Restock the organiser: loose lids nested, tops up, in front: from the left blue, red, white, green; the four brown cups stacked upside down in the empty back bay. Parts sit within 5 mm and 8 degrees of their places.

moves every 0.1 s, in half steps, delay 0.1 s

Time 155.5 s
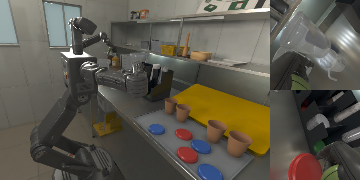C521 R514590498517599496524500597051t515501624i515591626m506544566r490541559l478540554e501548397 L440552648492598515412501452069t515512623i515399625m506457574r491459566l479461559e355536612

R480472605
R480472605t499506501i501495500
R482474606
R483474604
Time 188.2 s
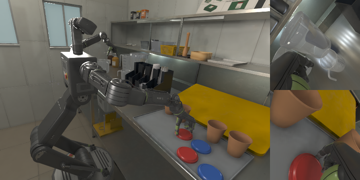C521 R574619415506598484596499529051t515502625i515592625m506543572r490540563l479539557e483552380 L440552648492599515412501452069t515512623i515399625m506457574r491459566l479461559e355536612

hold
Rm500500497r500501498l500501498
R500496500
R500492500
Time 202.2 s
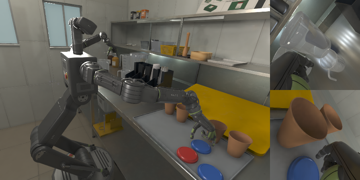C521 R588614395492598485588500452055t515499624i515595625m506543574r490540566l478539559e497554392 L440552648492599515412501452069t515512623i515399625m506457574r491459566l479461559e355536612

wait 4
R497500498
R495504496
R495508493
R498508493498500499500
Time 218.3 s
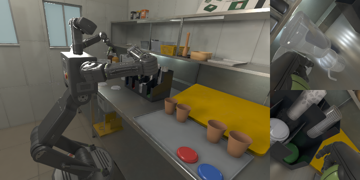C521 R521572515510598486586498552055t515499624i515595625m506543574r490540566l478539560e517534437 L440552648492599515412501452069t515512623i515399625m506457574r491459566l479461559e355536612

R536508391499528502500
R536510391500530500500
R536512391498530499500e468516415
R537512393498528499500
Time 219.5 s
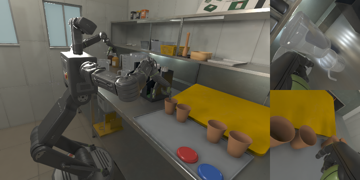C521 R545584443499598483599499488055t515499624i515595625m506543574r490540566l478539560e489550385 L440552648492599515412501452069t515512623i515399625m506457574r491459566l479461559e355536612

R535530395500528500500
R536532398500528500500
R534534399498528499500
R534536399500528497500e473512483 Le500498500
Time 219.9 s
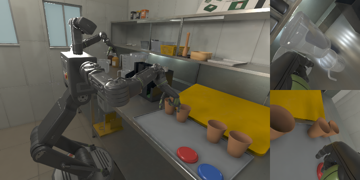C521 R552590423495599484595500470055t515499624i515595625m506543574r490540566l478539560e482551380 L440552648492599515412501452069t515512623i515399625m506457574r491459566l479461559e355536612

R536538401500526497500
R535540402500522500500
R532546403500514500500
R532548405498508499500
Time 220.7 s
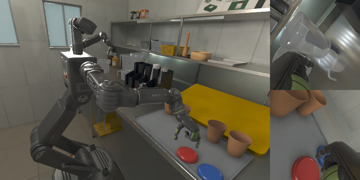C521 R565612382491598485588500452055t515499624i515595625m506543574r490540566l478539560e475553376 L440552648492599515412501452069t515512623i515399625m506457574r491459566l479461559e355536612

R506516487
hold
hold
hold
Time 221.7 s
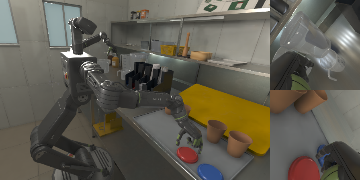C521 R566614381492598484588499452055t515499624i515595625m506543574r490540566l478539560e475553376 L440552648492599515412501452069t515512623i515399625m506457574r491459566l479461559e355536612

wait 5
R500498500
R500500497
R498504496
R498508493
R498508493
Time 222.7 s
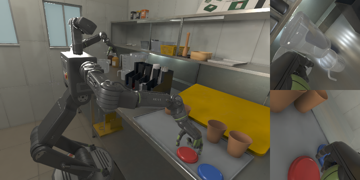C521 R566615380492598484588499452055t515499624i515595625m506543574r490540566l478539560e475553376 L440552648492599515412501452069t515512623i515399625m506457574r491459566l479461559e355536612

R498508493
R498506493e494510501
R499506494e498506499
R498506499e500502500
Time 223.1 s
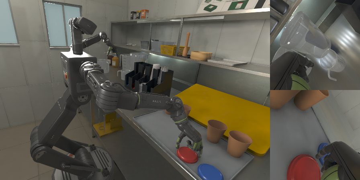C521 R566617378492598484588499452055t515499624i515595625m506543574r490540566l478539560e475554376 L440552648492599515412501452069t515512623i515399625m506457574r491459566l479461559e355536612

R497508500
R499508502
R500508500
R500508500
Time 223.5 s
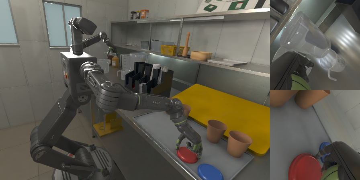C521 R566619378492598484588499452055t515499624i515595625m506543574r490540566l478539560e476554376 L440552648492599515412501452069t515512623i515399625m506457574r491459566l479461559e355536612

R499508502
R497496500
R498496499i501499501
Rt502500501
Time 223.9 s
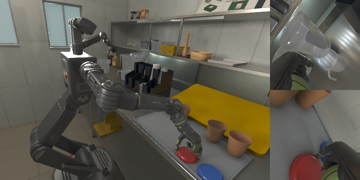C521 R566619378492598484588499452056t514499624i515595625m506543574r490540566l478539560e476553376 L440552648492599515412501452069t515512623i515399625m506457574r491459566l479461559e355536612

Rt501500500
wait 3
R499498502t500506501i500496500
hold
Rt500506500i500496500
Rt500502500i500498500
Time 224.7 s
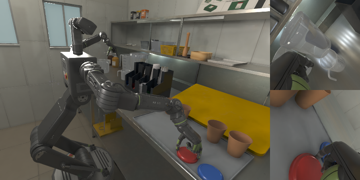C521 R566619378492598484588499452052t515501624i515593625m506543574r490540566l478539560e475553376 L440552648492599515412501452069t515512623i515399625m506457574r491459566l479461559e355536612

R500498500t501505501i500495501m500500498r500500498l501501498
Ri500494501m500500497r500500497
Rt500507501i500493501m500500497l501500497
Rt500507500m500500497r500500497l500500498
Rm500500497r500500497l500500498
Rt501506500m500500497l500500498
hold
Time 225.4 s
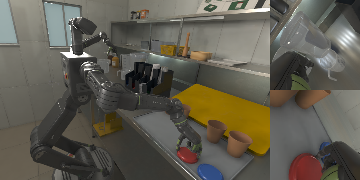C521 R566619378492598484588499452051t515502625i515592626m506544568r491540561l479540555e476553376 L440552648492599515412501452069t515512623i515399625m506457574r491459566l479461559e355536612

R497496500m500501498r499501498l500501498
R497492500
R500488500
R500484500
R498478503
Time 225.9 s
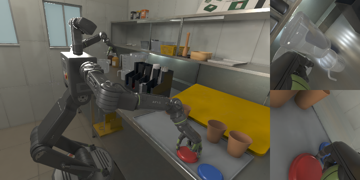C521 R566618378492598484588499452051t515502625i515592626m506545567r490541559l478541554e475553376 L440552648492599515412501452069t515512623i515399625m506457574r491459566l479461559e355536612

R494468511501496498500
R489456527500490500500
R480448548500484500500
R470448573500476500500
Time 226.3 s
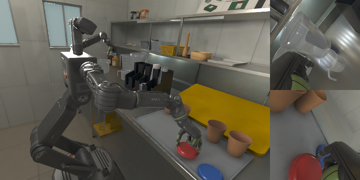C521 R564610382493598484590499456051t515502625i515592626m506545567r490541559l478541553e472553374 L440552648492598515412501452069t515512623i515399625m506457574r491459566l479461559e355536612

R463454591500470500500
R461462600500468500500t499506500i501494500r500501500e490506497
R460468601500470500500e500504500
R460472601500470500500e506500502
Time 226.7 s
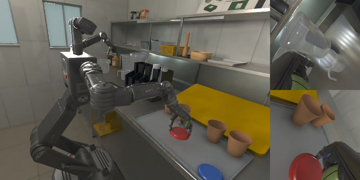C521 R557601402497598483597498477052t515502624i515592626m506545567r490541559l478541553e470554373 L440552648492599515412501452069t515512623i515399625m506457574r491459566l479461559e355536612

R459476603499468502500e513498506
R462476602502468501500e520500511
R462478602502470501500e527496511
R462478605502470501500e535496517
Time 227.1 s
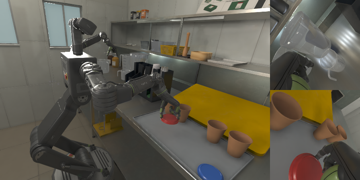C521 R549596424501598482600499500052t514502624i516592625m506545567r490542559l478541553e474553375 L440552648492599515412501452069t515512623i515399625m506457574r491459566l479461559e355536612

R462480602500468500500
R462478602500468500500
R462482602502468501500
R462482602502470501500
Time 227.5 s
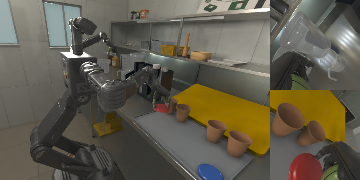C521 R542592444505598483598498520052t514502624i516592625m506545567r490542559l478541553e480552379 L440552648492599515412501452069t515512623i515399625m506457574r491459566l479461559e355536612

R462482602500470500500
R463482604500468500500t502506501i500494501
R464482602502468501500
R464482602502468501500e559478567
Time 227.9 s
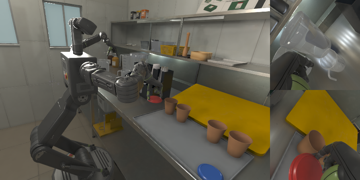C521 R534588470509598484589499545052t515502624i515592626m506545567r490542559l478541553e497549391 L440552648492599515412501452069t515512623i515399625m506457574r491459566l479461559e355536612

R464482602500470500500e558472572
R464482602500470500500t499506500
R463484604500468500500
R464482602502468501500
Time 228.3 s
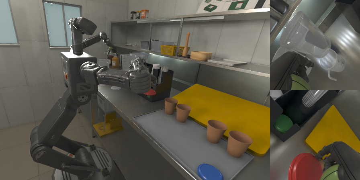C521 R527585492512598486577499564051t515502625i515592626m506545567r490542559l478541553e509544408 L440552648492599515412501452069t515512623i515399625m506457574r491459566l479461559e355536612

R464484602502468501500
R467484602503470500500
R467484602501470498500e524478591
R469484603500468500500
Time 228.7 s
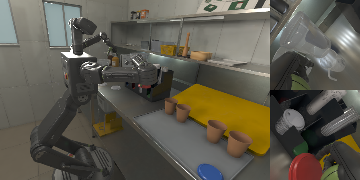C521 R520582515515598490560499580051t515502624i515592626m506545567r490542559l478541553e516540428 L440552648492599515412501452069t515512623i515399625m506457574r491459566l479461559e355536612

R469484603500468500500
R469486603502470501500
R470486604502470501500
R473486604503472500500
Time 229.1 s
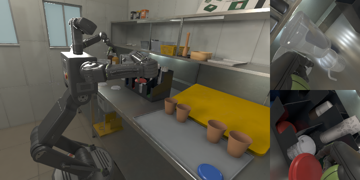C521 R513579539516598493540500592051t515502624i515592626m506545567r490542559l478541553e518538448 L440552648492599515412501452069t515512623i515399625m506457574r491459566l479461559e355536612

R476486604503476500500e489492594
R478488605501482498500e481488597
R483488604501488498500
R491492601
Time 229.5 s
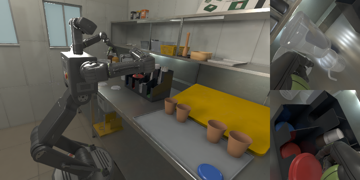C521 R508576562518598496525500597051t515502624i515592626m506545567r490542559l478541553e515536469 L440552648492599515412501452069t515512623i515399625m506457574r491459566l479461559e355536612

R500492590
R504496565
R506496538
R506496512
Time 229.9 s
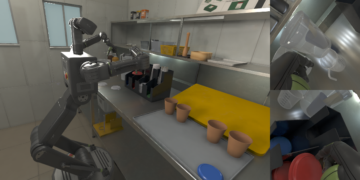C521 R508576580518598496523500597051t515502624i515592626m506545567r490542559l478541553e509537483 L440552649492599515412501452069t515512623i515399625m506457574r491459566l479461559e355536612

R503496500
hold
hold
hold
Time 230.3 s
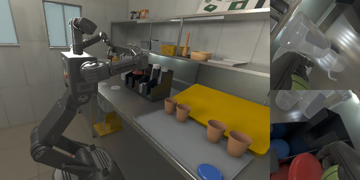C521 R508575581518598496523499597051t515502624i515592626m506545567r490542559l478541553e509537483 L440552648492599515412501452069t515512623i515399625m506457574r491459566l479461559e355536612

hold
R499498494
R501498493
hold
hold
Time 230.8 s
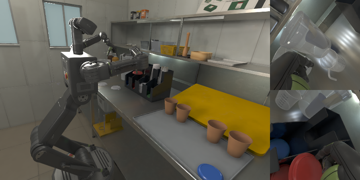C521 R508575581518598497524499597051t515502624i515592626m506545567r490542559l478541553e509537483 L440552648492599515412501452069t515512623i515399625m506457574r491459566l479461559e355536612

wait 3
R500498497t501506500
R504502498
R509508502
R513516503500500503500
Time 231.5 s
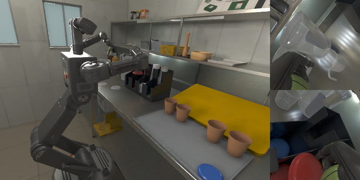C521 R509576581518598497524499597051t515502624i515592626m506545567r490542559l478541553e509538483 L440552648492599515412501452069t515512623i515399625m506457574r491459566l479461559e355536612

R515524504
R510536503
R503548500e501518506
R500562497
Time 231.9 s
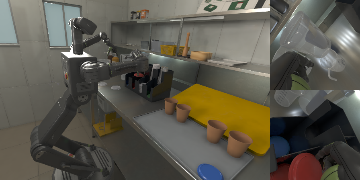C521 R512584582517599496524500597051t515502624i515592626m506545567r490542559l478541553e510542484 L440552648492599515412501452069t515512623i515399625m506457574r491459566l479461559e355536612

R500570497
R498580496
R498586496
R498576496
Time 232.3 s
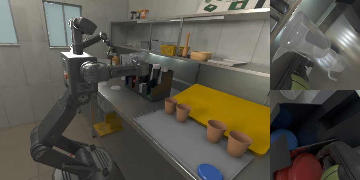C521 R512599582517599496524500597051t515502624i515592626m506545567r490542559l478541553e510548484 L440552648492599515412501452069t515512623i515399625m506457574r491459566l479461559e355536612

R498558499
R498540499
R498528496e498510503
R498518496
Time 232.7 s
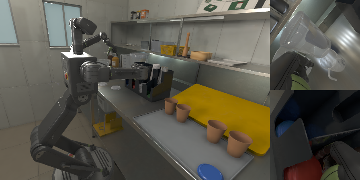C521 R512611582517599496524500597051t515502624i515592626m506545567r490542559l478541553e510556484 L440552648492599515412501452069t515512623i515399625m506457574r491459566l479461559e355536612

R500508497
R500504497
hold
hold
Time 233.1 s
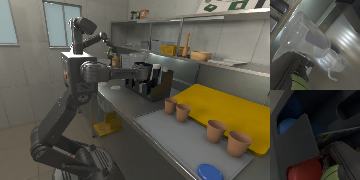C521 R512614582517598496524499597052t515502624i515592626m506545567r490542559l478541553e510557484 L440552648492599515412501452069t515512623i515399625m506457574r491459566l479461559e355536612

hold
Rt500506501
R500496497t500503500i500497500
R500494497t500499500i500501500
Rt500498500i500503500
Rt500496500i500504500
Rt500492500i500506500m500500502r500500502l500500502
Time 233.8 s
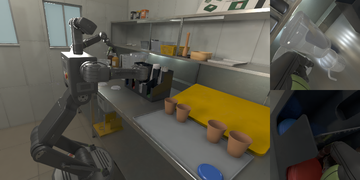C521 R512613582517598496524499597055t515500624i515595626m506545567r490542559l478541553e510556484 L440552648492599515412501452069t515512623i515399625m506457574r491459566l479461559e355536612

Rt500494500i500504500m500499505l500499504
Rt500497500m500499505
Rm500499505r500500502l501499503
R500496497t500505500i500496500r500499505l501499503
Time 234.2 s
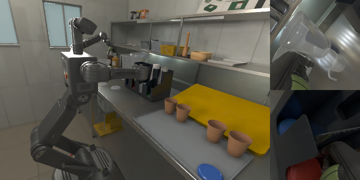C521 R512613582517598496524499597063t515493624i515599626m506543572r490542562l478539557e510556484 L440552648492599515412501452069t515512623i515399625m506457574r491459566l479461559e355536612

R500490497t500505501i500496501r500499504l501500502
R500478497t500504500i500497500r500499503l500500501
R500454497t500504500i500498500r500499500
R500430497t500501500i500499499r500500501
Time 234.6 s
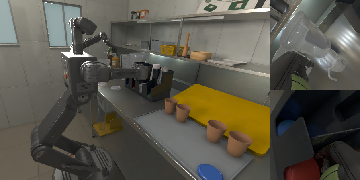C521 R512609582517598496524499597055t515499625i515595626m506543574r490540566l479539559e510554484 L440552648492599515412501452069t515512623i515399625m506457574r491459566l479461559e355536612

R500408497t500503500i500498500r500500499
R498396496t500499500i500501500r500500501e497444500
R495392491e497442498
R489398481500502500500e498448493
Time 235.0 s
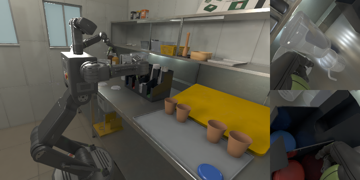C521 R512591582517599497524499597054t515500625i515594626m506543574r490540566l478539559e510547483 L440552648492599515412501452069t515512623i515399625m506457574r491459566l479461559e355536612

R490420458500506500500e507456472
R496446435500510500500
R512464412500516500500
R526478398500522500500
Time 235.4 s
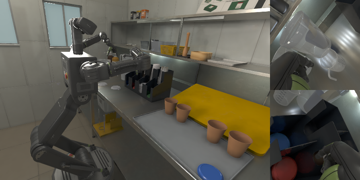C521 R511575570517598496531499595055t515499625i515595626m506543574r490540567l478539559e513536473 L440552648492599515412501452069t515512623i515399625m506457574r491459566l479461559e355536612

R535486392500524500500
R538488392500524500500e517490411
R536488391499524502500e511490409
R536490391499524502500e506494410
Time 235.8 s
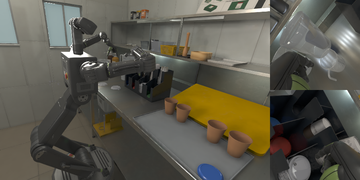C521 R518572547516599493547499588055t515499625i515595626m506543574r490540567l478539559e517534453 L440552648492599515412501452069t515512623i515399625m506457574r491459566l479461559e355536612

R536492391497526500500
R536494391498526499500
R538496392500524500500
R538496392500524500500
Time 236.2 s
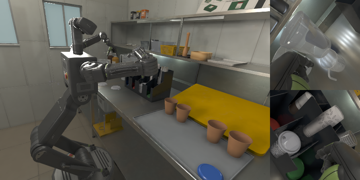C521 R526571523514599491562499578055t515499625i515595626m506543574r490540567l478539559e516536433 L440552648492599515412501452069t515512623i515399625m506457574r491459566l479461559e355536612

R536498391499524502500
R536498391497524500500e475512413
R536500391497524500500e469512417
R535504392500524500500e464516417
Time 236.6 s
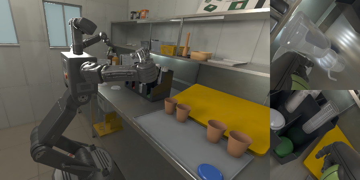C521 R533571503512599488574499568055t515499625i515595626m506543574r490540567l478539559e513538418 L440552648492599515412501452069t515512623i515399625m506457574r491459566l479461559e355536612

R537506393500524500500
R537506393500524500500
R537508393500524500500
R537510393497524500500
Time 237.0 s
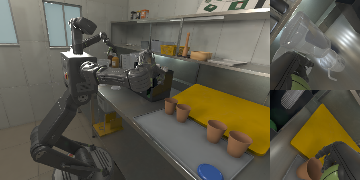C521 R541573480510599487585499553055t515499625i515595626m506543574r490540567l478539559e504543401 L440552648492599515412501452069t515512623i515399625m506457574r491459566l479461559e355536612

R535512392497524500500
R537514393500524500500
R537516393500524500500
R535518395498524499500
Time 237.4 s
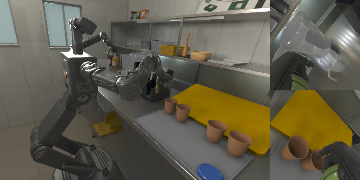C521 R549577454506599485594500535055t515499625i515595626m506543574r490540567l478539559e490549386 L440552648492599515412501452069t515512623i515399625m506457574r491459566l479461559e355536612

R535518395498524499500
R535520395500524500500
R535522395500524500500e462516477
R536526398498524499500e467516481
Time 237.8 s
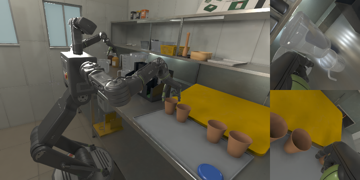C521 R556581434504599484598500520055t515499625i515595626m506543574r490540567l478539559e483551380 L440552648492599515412501452069t515512623i515399625m506457574r491459566l479461559e355536612

R534528399498524499500e471512485
R536528398500524500500e476506488
R536530398500524500500e483504492
R536532398498524499500e485506493
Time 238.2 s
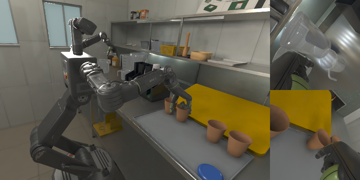C521 R563587411500599483600500502055t515499625i515595626m506543574r490540567l478539559e477554376 L440552648492599515412501452069t515512623i515399625m506457574r491459566l479461559e355536612

R534534399498524499500
R533536401500524500500
R535540402500522500500
R535542402498518499500
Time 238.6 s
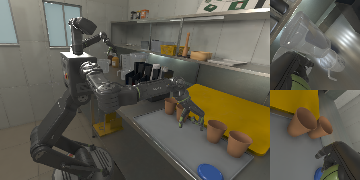C521 R571595389497599483599501484055t515499625i515595626m506543574r490540567l478539559e475554376 L440552648492599515412501452069t515512623i515399625m506457574r491459566l479461559e355536612

R533546404500512497500
R532548408
R529554416500502500500
R527554427
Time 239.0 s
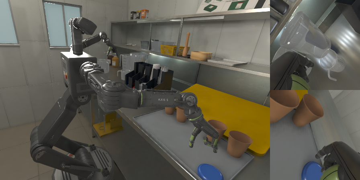C521 R578607366496599484597500477055t515499625i515595626m506543574r490540567l478539559e480553378 L440552648492599515412501452069t515512623i515399625m506457574r491459566l479461559e355536612

R520544447
R511530468
R506514487
hold
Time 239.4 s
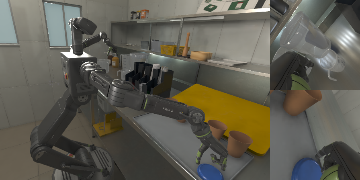C521 R581615357496599483597500477055t515499625i515595626m506543574r490540567l478539559e485553382 L440552648492598515412501452069t515512623i515399625m506457574r491459566l479461559e355536612

R499498502
hold
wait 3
R497494495
R494492488
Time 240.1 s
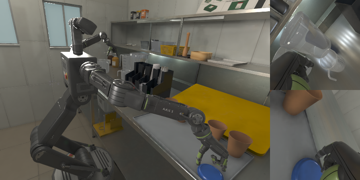C521 R581615357496598483597500477055t515499625i515595626m506543574r490540567l478539559e485553382 L440552648492598515412501452069t515512623i515399625m506457574r491459566l479461559e355536612

R494490482
R494492482
R496494489
hold
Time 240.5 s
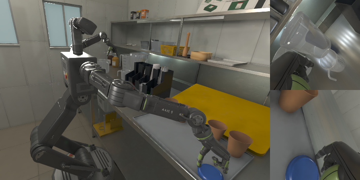C521 R580614354496599483597500477055t515499625i515595626m506543574r490540567l478539559e485553381 L440552648492598515412501452069t515512623i515399625m506457574r491459566l479461559e355536612

hold
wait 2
R498496503
R496496505
hold
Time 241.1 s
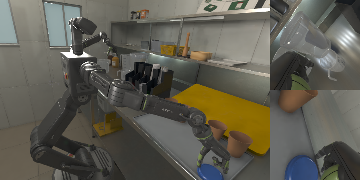C521 R580614354496598483597500477055t515499625i515595626m506543574r490540567l478539559e485553381 L440552648492598515412501452069t515512623i515399625m506457574r491459566l479461559e355536612

hold
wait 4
R500502500
R500506500
R500508500
